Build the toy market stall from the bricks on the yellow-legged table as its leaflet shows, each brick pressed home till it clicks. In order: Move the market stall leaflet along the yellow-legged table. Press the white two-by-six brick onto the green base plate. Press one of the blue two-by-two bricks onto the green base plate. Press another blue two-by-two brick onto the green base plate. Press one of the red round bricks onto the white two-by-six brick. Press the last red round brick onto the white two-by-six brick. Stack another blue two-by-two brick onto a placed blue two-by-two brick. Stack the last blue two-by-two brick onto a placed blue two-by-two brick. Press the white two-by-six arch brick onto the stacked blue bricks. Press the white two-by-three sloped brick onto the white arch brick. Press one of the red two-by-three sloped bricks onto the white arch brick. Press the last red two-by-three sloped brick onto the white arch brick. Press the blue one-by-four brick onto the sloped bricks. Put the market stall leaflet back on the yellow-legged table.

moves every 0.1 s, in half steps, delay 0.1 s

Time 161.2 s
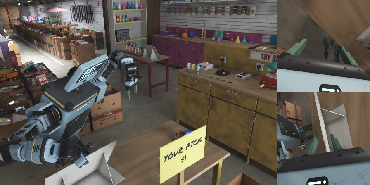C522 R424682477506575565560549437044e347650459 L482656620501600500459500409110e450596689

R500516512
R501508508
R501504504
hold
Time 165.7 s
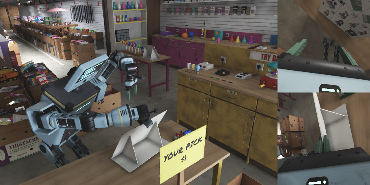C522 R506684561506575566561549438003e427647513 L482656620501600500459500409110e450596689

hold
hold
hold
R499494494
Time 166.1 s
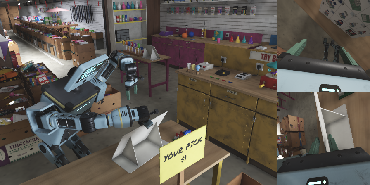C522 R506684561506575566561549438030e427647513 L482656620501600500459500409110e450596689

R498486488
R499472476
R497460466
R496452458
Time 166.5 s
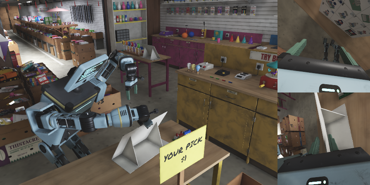C522 R506680557506575566561550438030e426645512 L482656620501600500459500409110e450596689

R496454458
R497458464
R496466470
R497478480
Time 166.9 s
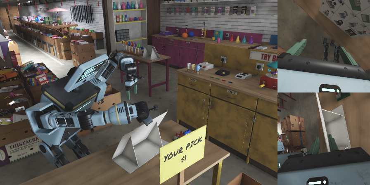C522 R505671549506575566561550438030e425641512 L482656620501600500459500409110e450596689

R498486488
R499494496
hold
hold
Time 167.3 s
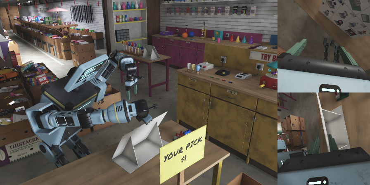C522 R505668547506575566561550438030e425640513 L482656620501600500459500409110e450596689

hold
hold
hold
hold
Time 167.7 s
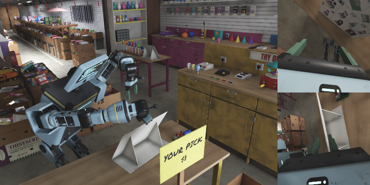C522 R505668547506575566561550438030e425640513 L482656620501600500459500409110e450596689

hold
hold
hold
hold
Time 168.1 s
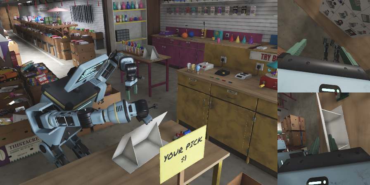C522 R505668547506575566561550438030e425640513 L482656620501600500459500409110e450596689

done
